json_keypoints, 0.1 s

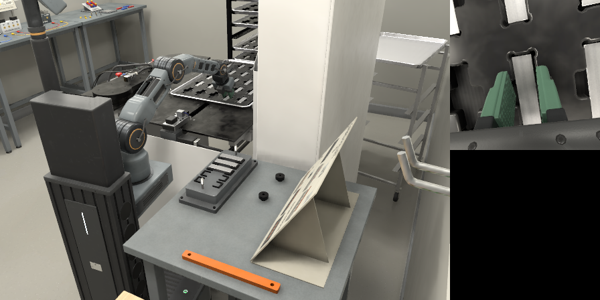R 741 -127 935, 53 -6 -85, -11 -99 0, 27. Base. Camera -981 -821 1660, 80 34 -49, 37 -93 -3
{"arm": {"points": [677.8, -120.4, 1036.5, 743.7, -104.1, 934.8, 738.3, -150.4, 934.6]}, "base": [0.0, 0.0, 0.000]}

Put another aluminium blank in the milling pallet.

{"arm": {"points": [676.8, -119.6, 1029.1, 743.0, -103.3, 927.7, 737.6, -149.7, 927.5]}, "base": [0.0, 0.0, 0.001]}
